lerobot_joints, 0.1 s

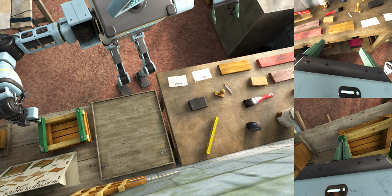R joints 125 100 -83 98 -89 99 -166, 356 -624 132, 0 0 -100, 27 96 0, 3. L joints -6 29 91 137 97 -89 133, 255 520 183, 81 -11 -58, -39 -84 -39, 110. Torso joints 312. Base. Camera 730 -250 964, -28 17 -94, 44 90 3
{"right_j1.pos": 125.4, "right_j2.pos": 99.6, "right_j3.pos": -83.1, "right_j4.pos": 97.8, "right_j5.pos": -89.0, "right_j6.pos": 98.9, "right_j7.pos": -165.9, "right_grip.pos": 3, "left_j1.pos": -5.5, "left_j2.pos": 29.1, "left_j3.pos": 90.8, "left_j4.pos": 137.0, "left_j5.pos": 97.5, "left_j6.pos": -88.7, "left_j7.pos": 133.2, "left_grip.pos": 100, "t1.pos": 311.8, "forward.pos": 0.0, "left.pos": 0.0, "turn_left.pos": 0.0}

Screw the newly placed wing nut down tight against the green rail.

{"right_j1.pos": 125.3, "right_j2.pos": 99.6, "right_j3.pos": -83.1, "right_j4.pos": 97.8, "right_j5.pos": -89.0, "right_j6.pos": 98.9, "right_j7.pos": -165.7, "right_grip.pos": 0, "left_j1.pos": -5.5, "left_j2.pos": 29.1, "left_j3.pos": 90.8, "left_j4.pos": 137.0, "left_j5.pos": 97.5, "left_j6.pos": -88.7, "left_j7.pos": 133.2, "left_grip.pos": 100, "t1.pos": 311.8, "forward.pos": -0.2, "left.pos": -0.1, "turn_left.pos": 0.0}
